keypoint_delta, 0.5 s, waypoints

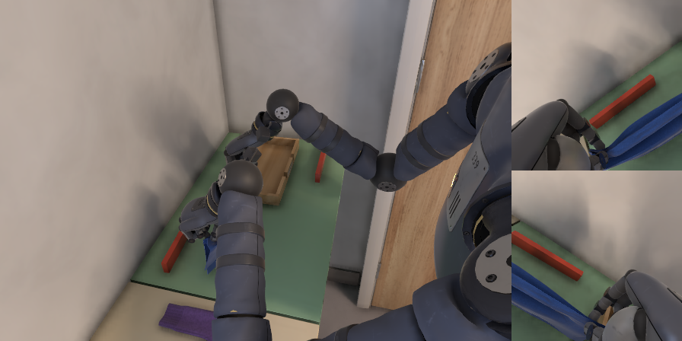R -71 559 729, -2 99 -11, -96 1 27, 0, tips 17 38 122, 17 53 123, 6 45 63, -10 43 56, -22 42 51. L -133 559 536, 4 99 9, 94 -1 -34, 0, tips 15 -39 123, 17 -54 124, 7 -45 62, -10 -43 56, -22 -41 51. Base. Camera 1444, -4 59 81, 100 6 0

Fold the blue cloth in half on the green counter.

R504512499503499499495499501t501514495i502488495m500500501r500500500l501499501 L503513499500499499500499499t502485494i503515494m500500501r500500500l501501500 B500500500
